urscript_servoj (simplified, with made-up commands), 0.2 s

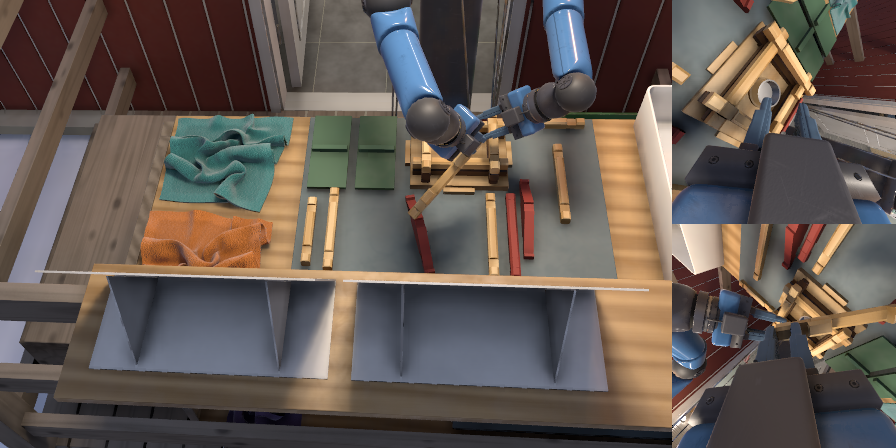R joints -15 37 58 35 -113 -16, 528 24 238, -45 43 -78, 48 -63 -62, 19. L joints 0 5 89 46 -105 -42, 418 58 162, -22 -69 -68, -69 -39 61, 32. Torso joints 845. Base. Camera 1501 -99 1366, -56 -10 -82, -7 99 -7
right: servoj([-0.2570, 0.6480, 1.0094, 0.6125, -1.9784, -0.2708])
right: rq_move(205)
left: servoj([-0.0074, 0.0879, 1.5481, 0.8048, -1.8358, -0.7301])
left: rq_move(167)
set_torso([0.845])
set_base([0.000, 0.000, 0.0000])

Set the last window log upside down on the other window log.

right: servoj([-0.2046, 0.6984, 0.8713, 0.7139, -1.9625, -0.1000])
right: rq_move(255)
left: servoj([0.0492, 0.0862, 1.4795, 0.9773, -1.7873, -0.6205])
set_base([0.000, 0.000, -0.0002])
